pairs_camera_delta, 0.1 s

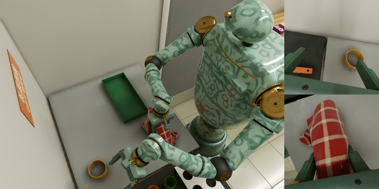R 91 166 1044, 3 68 73, -89 35 -28, 59. L -97 318 815, -66 65 38, -40 -73 56, 110. Base. Camera 1026, 1 -61 -79

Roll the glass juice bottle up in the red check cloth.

R: position x=-21 y=+20 z=+6 rotation rx=-0.4 ry=-0.1 rz=+0.2 grip=-10 | L: position x=+0 y=+0 z=+0 | base forward=+0 left=+0 turn_left=+0.0
